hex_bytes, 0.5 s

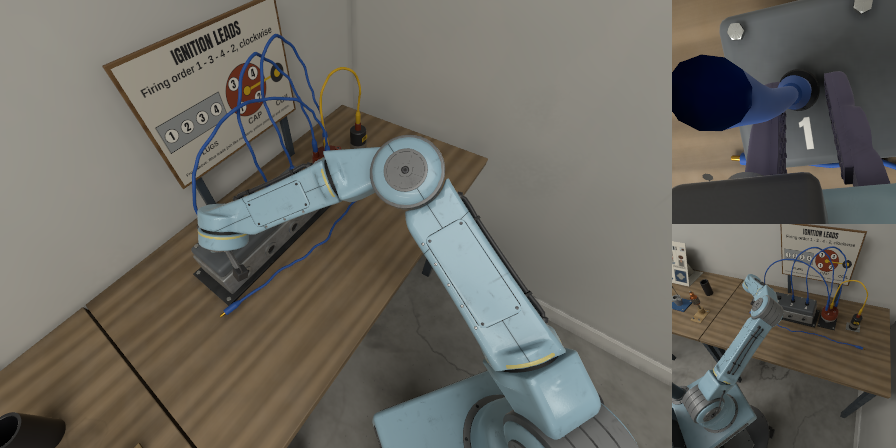R -321 569 402, -49 78 38, 61 1 79, 23. Base. Camera 711, -5 79 61, 100 6 0

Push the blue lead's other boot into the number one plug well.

7A38B76577F18097CA8CA800800800
